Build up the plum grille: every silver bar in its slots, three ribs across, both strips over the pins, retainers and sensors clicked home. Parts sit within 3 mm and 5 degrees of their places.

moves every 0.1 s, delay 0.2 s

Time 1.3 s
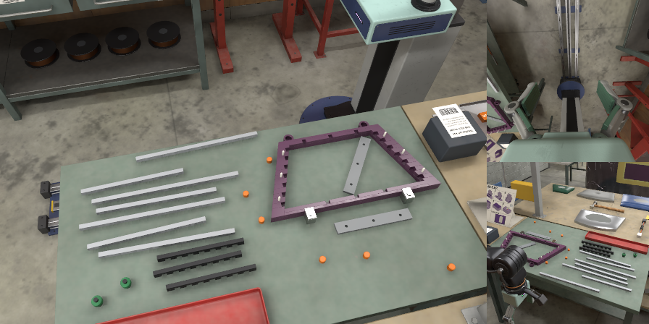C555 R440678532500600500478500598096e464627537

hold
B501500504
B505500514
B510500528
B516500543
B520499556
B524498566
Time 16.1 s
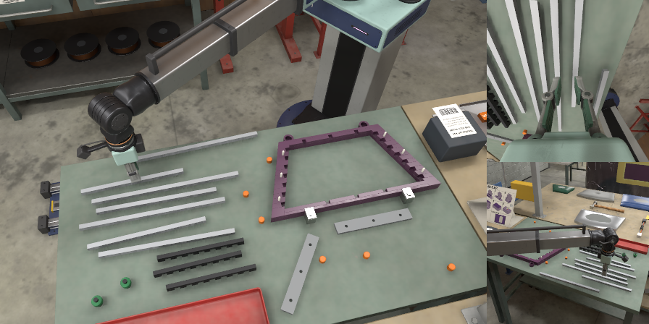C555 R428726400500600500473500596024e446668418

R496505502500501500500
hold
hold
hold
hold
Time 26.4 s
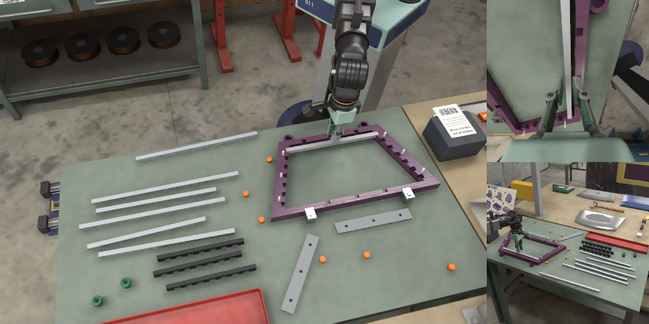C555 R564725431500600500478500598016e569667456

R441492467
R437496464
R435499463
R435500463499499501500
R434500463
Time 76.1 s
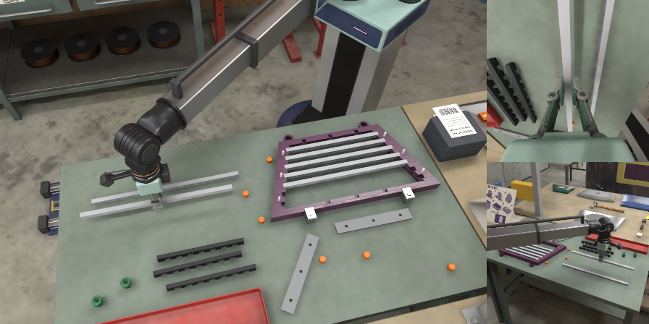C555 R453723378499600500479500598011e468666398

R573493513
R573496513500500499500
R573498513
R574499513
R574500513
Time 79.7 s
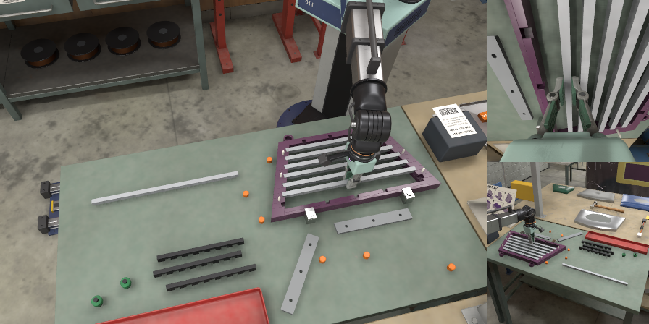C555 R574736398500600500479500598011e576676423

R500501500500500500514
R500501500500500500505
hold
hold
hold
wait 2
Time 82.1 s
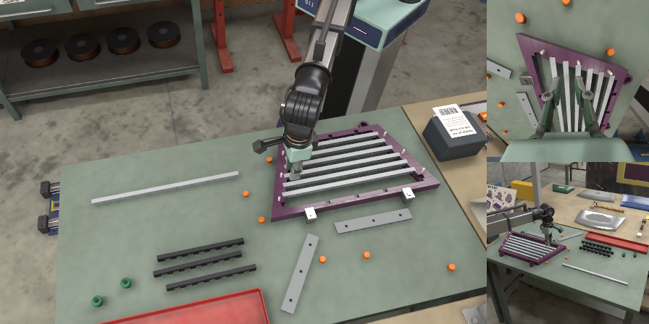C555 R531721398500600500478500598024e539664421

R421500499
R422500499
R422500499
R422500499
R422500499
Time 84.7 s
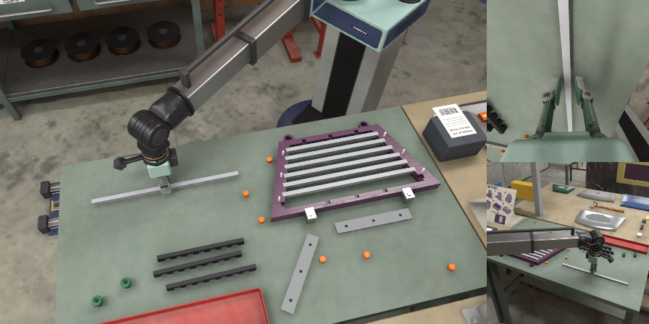C555 R450736396500600500478500598024e466676416

hold
R500500500500500500476
hold
hold
hold
hold
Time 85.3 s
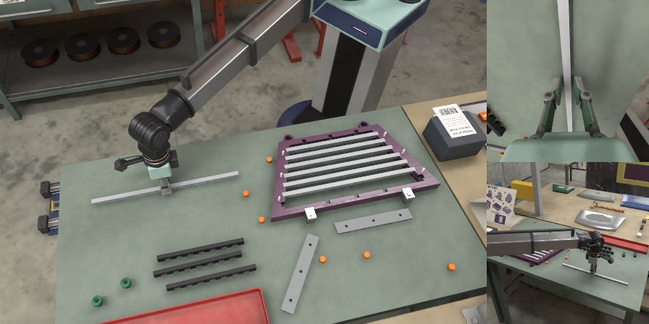C555 R450737396500600500478500598013e466678416

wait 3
R500487500
R500474500
R500464500
R500462500
R500473500
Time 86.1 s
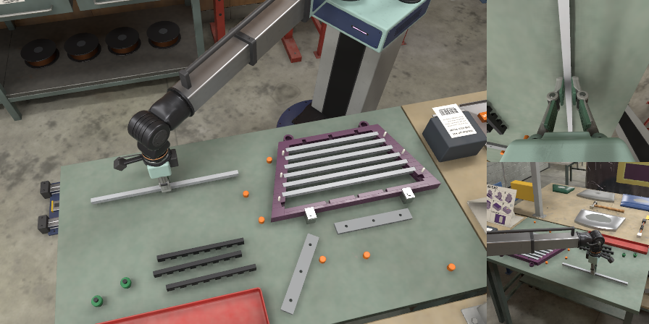C555 R449734396500600500478500598011e466676416

R500483500
hold
hold
hold
hold
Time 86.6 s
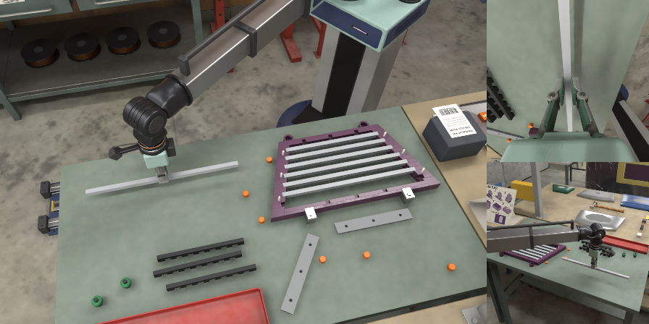C555 R450724397500600500478500598011e466667416

R512495499
R525490499
R545486498
R560484498
R570487498
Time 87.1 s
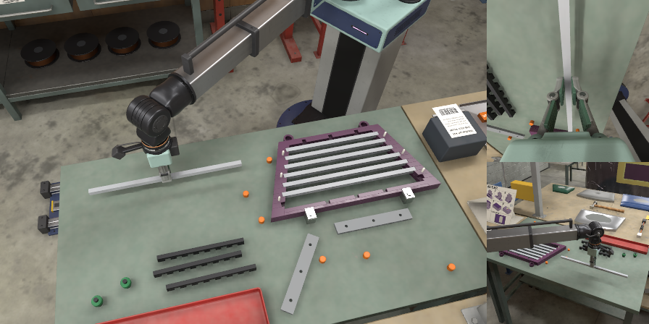C555 R453723396500600500478500598011e468666416

R575490498
R576494498
R577496498
R577498498
R577499498
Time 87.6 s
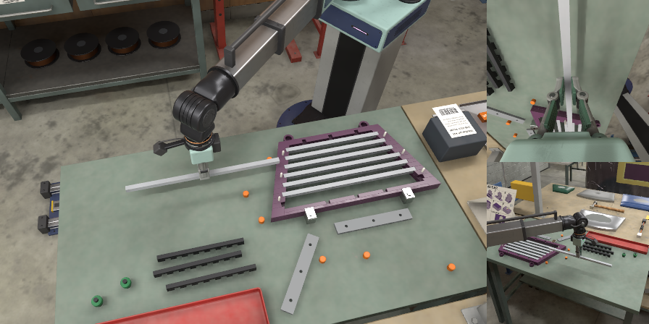C555 R480719395499600500478500598011e491662416

R577500497
R577500497
R577500497
R577500498
R577500498
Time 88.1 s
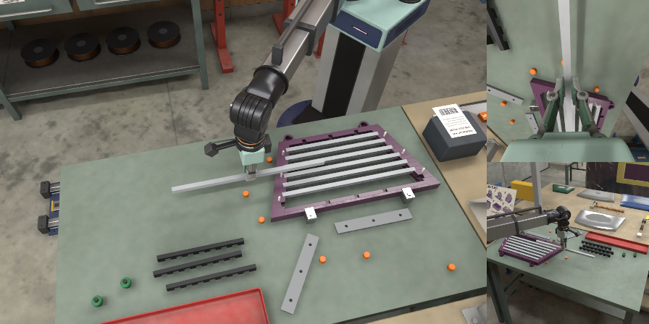C555 R509718394499600500478500598011e518662417

R577499498
R578499497500500499500
R578499497
R578500497
R577502498
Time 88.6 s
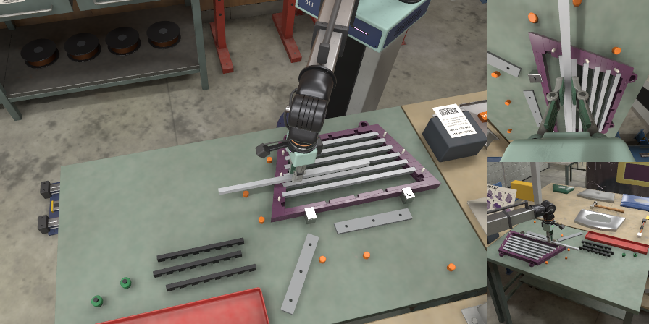C555 R541718393499600500478500598011e548661417

R574505498
R570510498
R558515498
R544519499
R527515500
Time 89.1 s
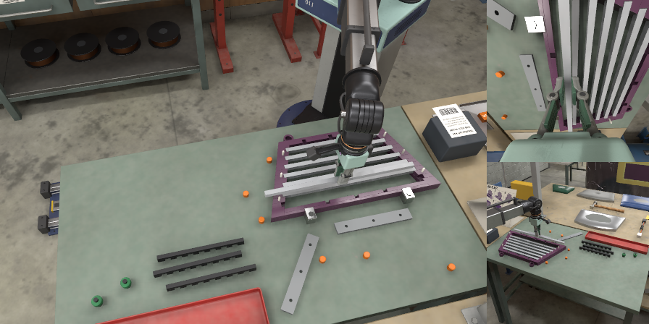C555 R567720392499600500478500598011e568662417

R514509500
hold
hold
hold
hold
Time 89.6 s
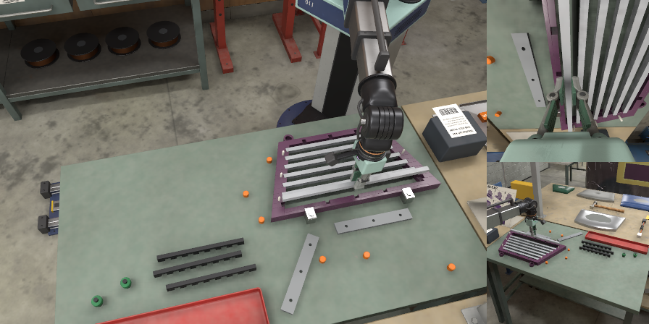C555 R576724392500600500478500598011e578667417

R500505500
R500511500
R500516500
R500519500
R500518500
R500516500
R500511500
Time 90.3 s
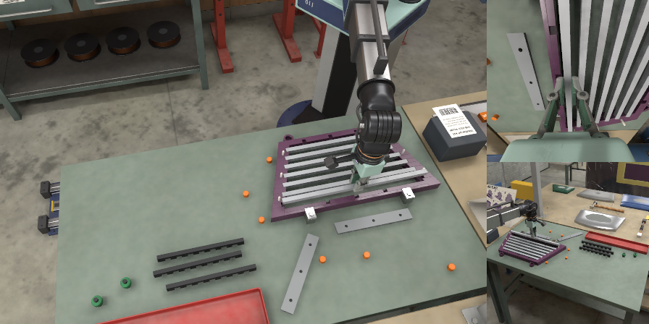C555 R576729392500600500478500598011e578671416

hold
hold
hold
R500501500500500500514
R500501500500500500505
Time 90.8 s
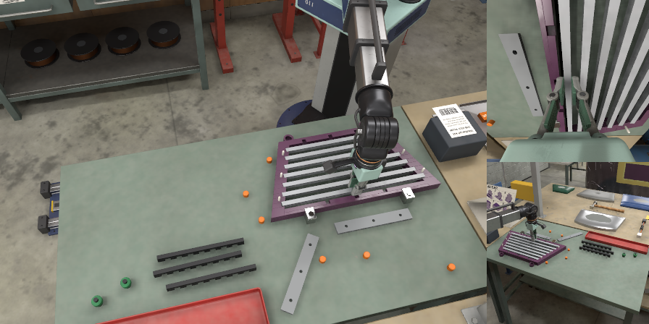C555 R576733391500600500478500598011e578674416

hold
hold
hold
hold
hold
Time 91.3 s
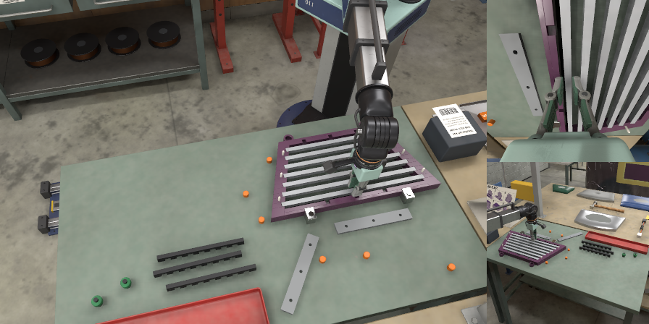C555 R576732391500600499478501598017e578674416

hold
R500489500
R498478499
R490468494
R479466487500500500506
R463474477
R451483469
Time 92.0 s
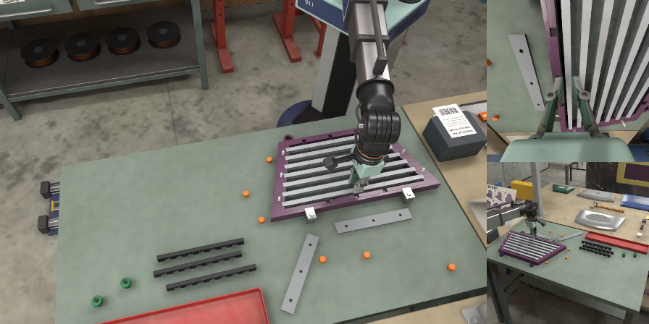C555 R575726391500600500478500598017e577670416

R443492464
R439496461
R437499461
R437500460
R436500460
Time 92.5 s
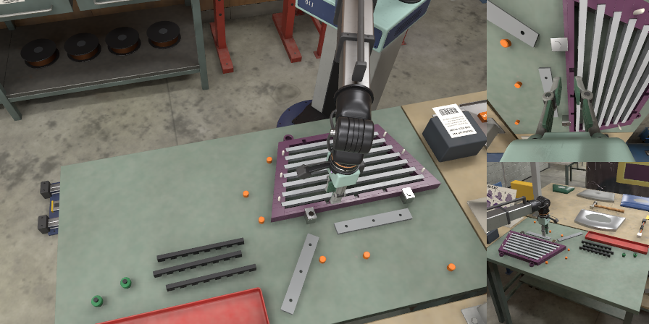C555 R553721377500600500478500598022e558664402

R437500460
R437500461
R437500461500499501500
R437500461
R437500460
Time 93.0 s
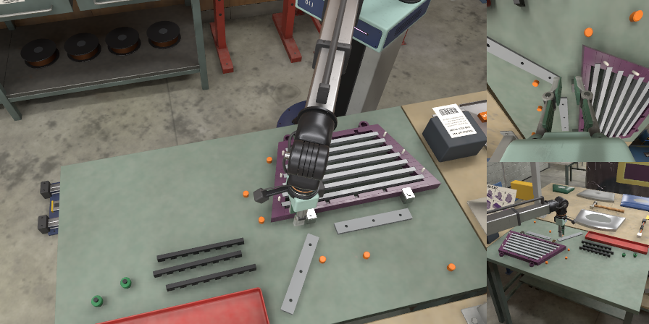C555 R532721364500600500478500598023e541664389

R436500460
R437500460
R437501461
R438503461
R440508463
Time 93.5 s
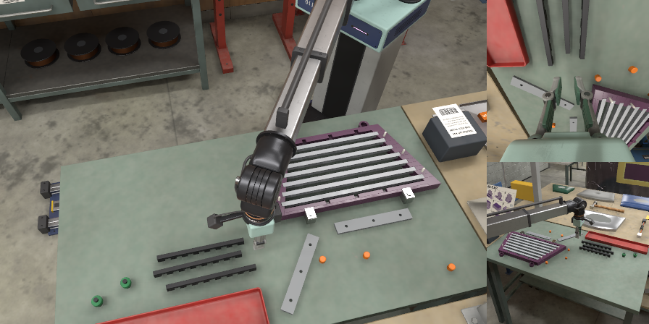C555 R508721349500600500477500597022e519664374

R445514465
R456520472500499500500
R468523480
R481518488
hold
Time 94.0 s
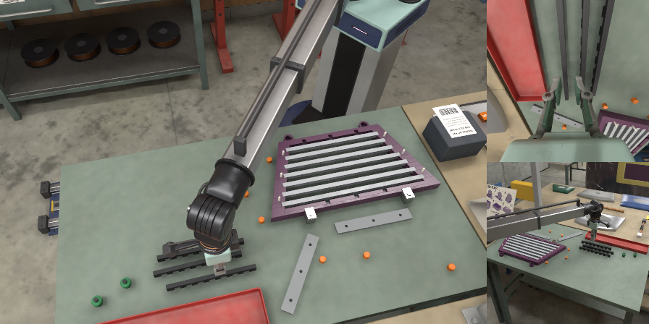C555 R487725336500600500477500597022e498667359

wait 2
R500501500
hold
R500501500
R500505500
R500510500
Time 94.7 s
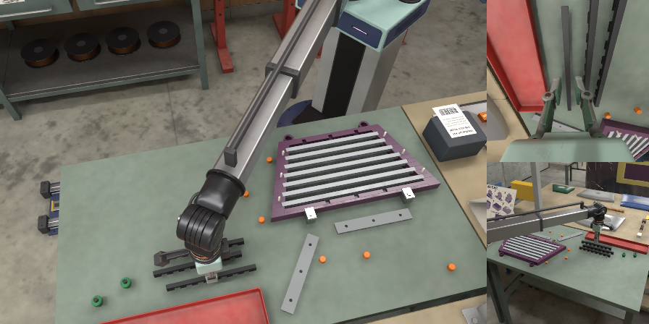C555 R483729334500600500476500597022e494671356

R500515500
R500518500
R500517500
R500515500
R500510500
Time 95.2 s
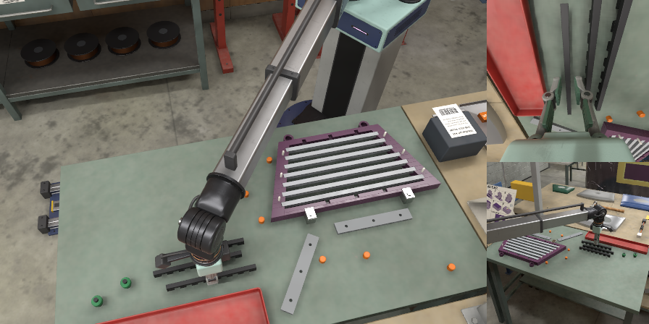C555 R483733334500600500476500597022e494675356

R500506500
hold
hold
R500500500500500500478
hold
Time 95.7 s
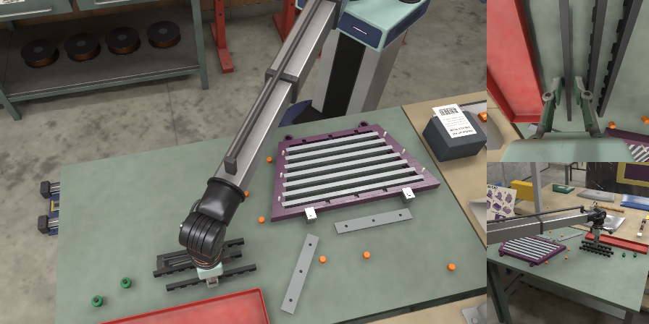C555 R483736334500600500476500597022e494678356

R500500500
hold
hold
hold
hold
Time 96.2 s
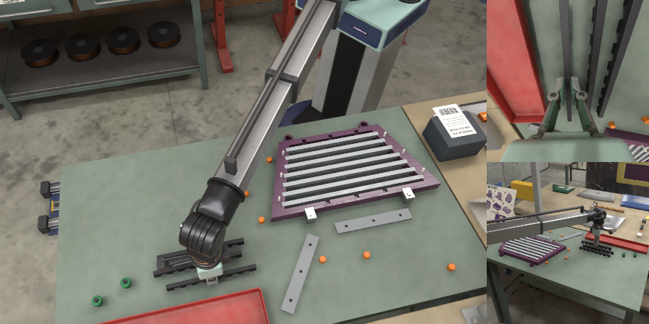C555 R483736334500600500476500597009e494678356

hold
R500487500
R500475500
R500464500
R500462500
R500472500
R500484500
hold
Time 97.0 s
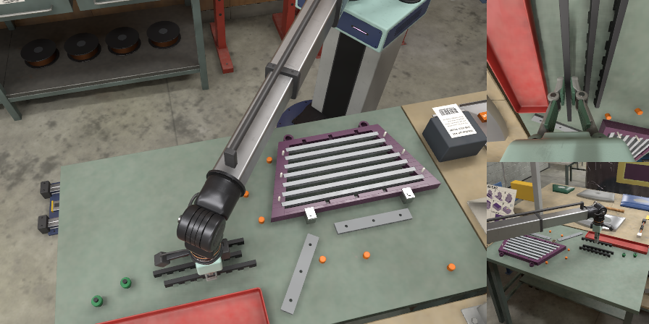C555 R483728334500600500476500597009e494670356

hold
hold
hold
R509495508500496500500
R518490517500491500500
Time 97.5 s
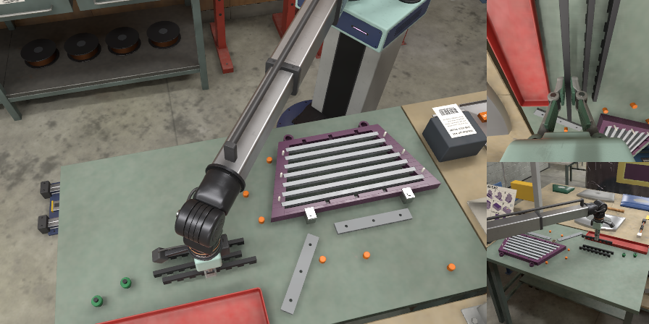C555 R483724334500600500476500597009e494667356

R532485529500484500500
R542484538500479500500
R549487544500475500500
R552491547500474500500
R553494548500473500500
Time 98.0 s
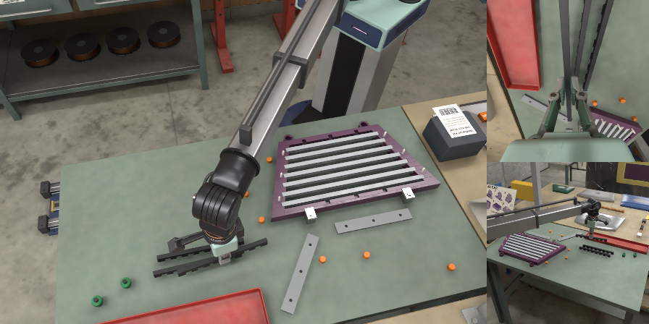C555 R494719344500600500458500591009e504662367

R553496548500473500500
R553498548500473500500
R554499548500473499500
R553500548501473499500
R553500548501473499500
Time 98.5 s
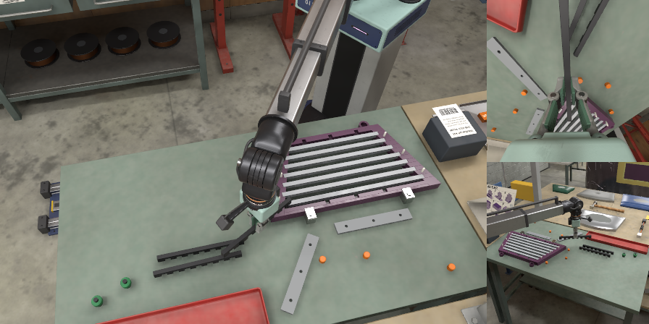C555 R513718360500600499432500573009e520661382

R553500548500473500500
R553500548500473500500
R553500548500473500500
R553500547500473500500
R553500547500473500500
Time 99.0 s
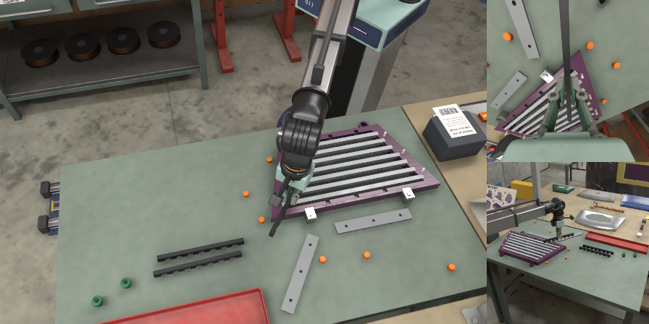C555 R535718380500600499409500541009e542661404

R553500548500473500500
R553500548501473500500
R553501548501473500500
R552505547501474499500
R549511544500475499500
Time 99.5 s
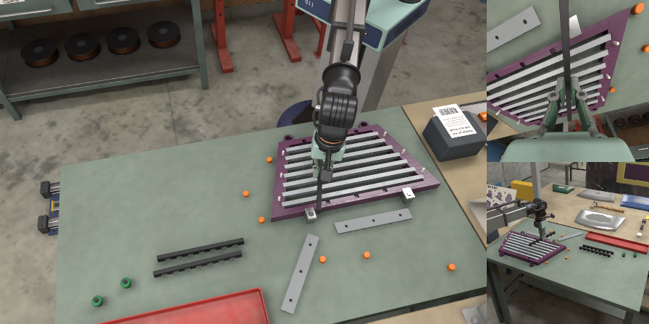C555 R553718396500600500400500510009e557661419

R540518537500479499500
R531521528500484500500
R519517518
R510510509500495500500
hold
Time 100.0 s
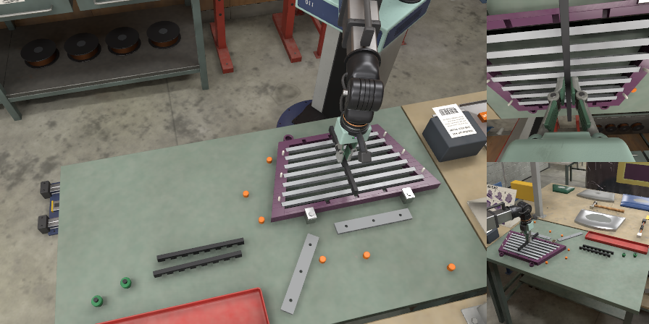C555 R570724411500600500402500480009e573666436

hold
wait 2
R500505500
R500511500
R500516500
R500517500
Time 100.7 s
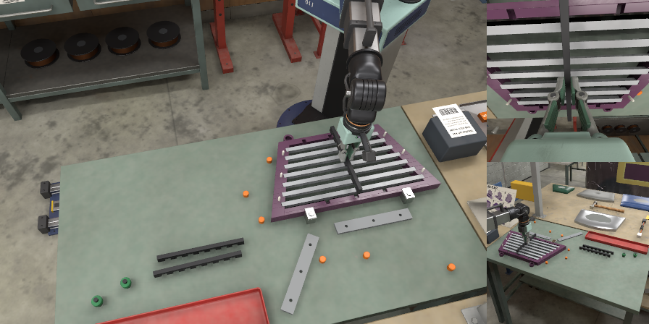C555 R571725412500600500402500478009e574667437

R500517500
R500515500
R500511500
hold
hold
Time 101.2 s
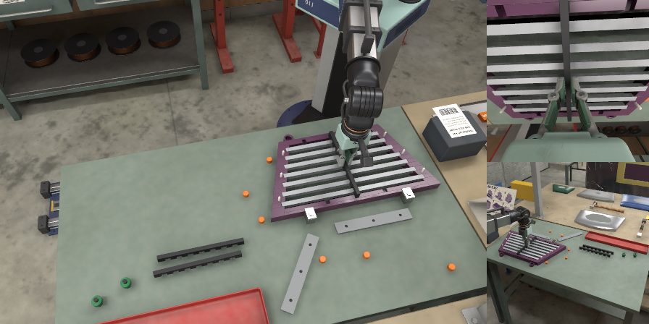C555 R571732412500600500402500478009e574673437

hold
R500502500500500500514
R500502500500500500511
hold
hold
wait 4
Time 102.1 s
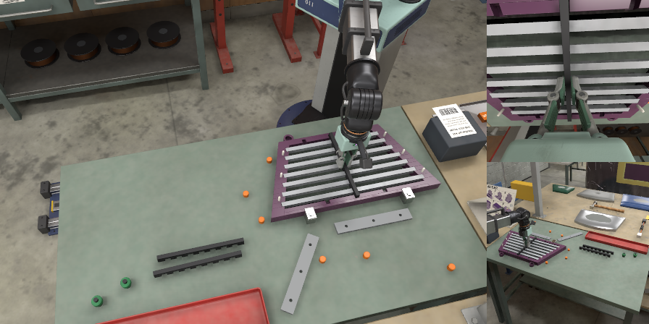C555 R571733412500600500402500478015e574673437

hold
hold
R500488500
R498476499
R489466492500505500500
R477466484500510500505
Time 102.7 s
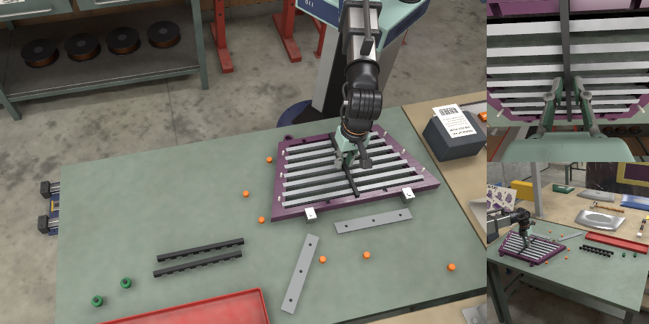C555 R571732412500600500402500478020e574673437

R463475472500517500500
R453485465500522500500
R446493460500525500497
R443497458500526500500
R442499458500527500500
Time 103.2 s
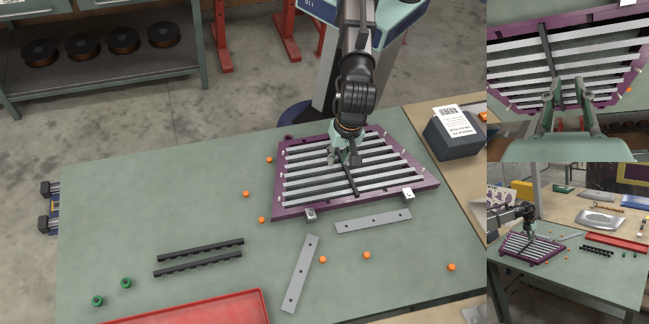C555 R560721404500600500400500495025e563664427

R441500457500527500500
R441500457500527500500
R441500457500527500500
R441500458500527500500
R442500458500527501500
